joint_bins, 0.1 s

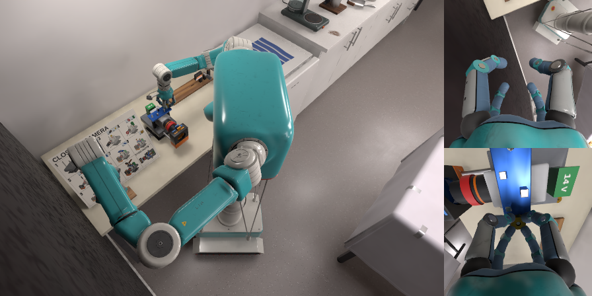R joints 18 45 -26 116 48 -104 138, 366 -316 991, 3 -2 -100, -9 -100 2, 18, tips 0 -16 123, 17 0 123, 0 16 123, -15 0 123. L joints 75 68 -52 104 -82 104 -54, 442 300 1261, 0 0 -100, -29 -96 0, 53, tips 0 33 123, 33 0 123, 0 -33 123, -33 0 123. Torso joints 639. Base. Camera 136 676 2064, -4 -56 -83, -100 1 4

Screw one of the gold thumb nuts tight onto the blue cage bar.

128 128 129 128 128 128 129 7 128 128 128 128 128 128 128 128 128 128 128 128 128 128 128 128 128 128 128 107 128 128 128 128 128 128 128 128 128 128 128 128 128 128 128 128
